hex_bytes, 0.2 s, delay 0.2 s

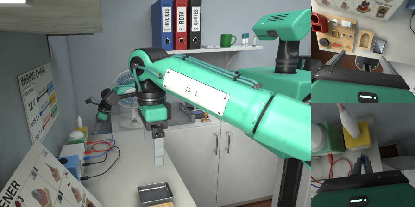R -338 476 1064, -43 90 -11, -22 2 97, 11. L -15 265 481, 0 100 0, -23 0 97, 110. Base. Camera 523, -1 29 96, 100 3 0

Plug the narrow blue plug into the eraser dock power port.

8287EC80C800800800FFF800800800800800800000800800800
